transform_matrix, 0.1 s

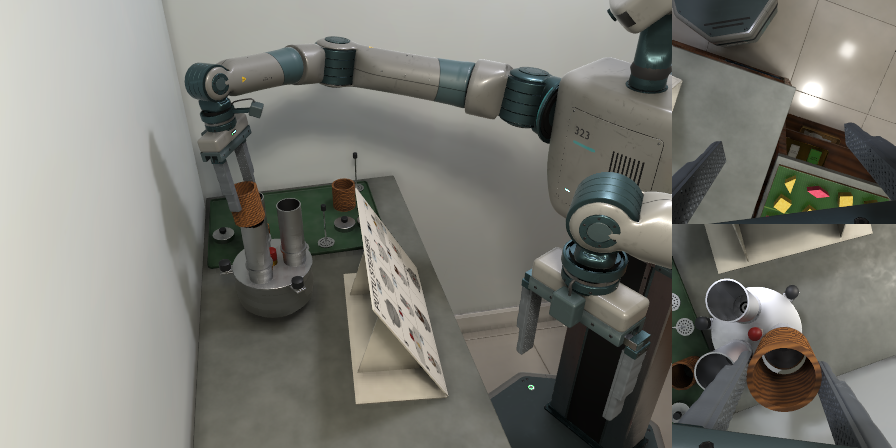R 636 -510 338, -8 12 -99, 82 57 0, 67. L 548 250 399, 0 0 -100, 0 100 0, 128. Base. Camera 1088 548 1050, -44 -69 -58, -82 57 -5
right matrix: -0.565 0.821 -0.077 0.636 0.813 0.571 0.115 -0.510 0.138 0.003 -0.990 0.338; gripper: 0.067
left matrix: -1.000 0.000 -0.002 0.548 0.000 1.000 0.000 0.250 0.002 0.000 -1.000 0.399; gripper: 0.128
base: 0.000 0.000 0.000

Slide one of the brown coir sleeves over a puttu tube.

right matrix: -0.565 0.821 -0.078 0.635 0.813 0.570 0.116 -0.507 0.139 0.002 -0.990 0.334; gripper: 0.057
left matrix: -1.000 0.000 -0.001 0.548 0.000 1.000 0.002 0.250 0.001 0.002 -1.000 0.399
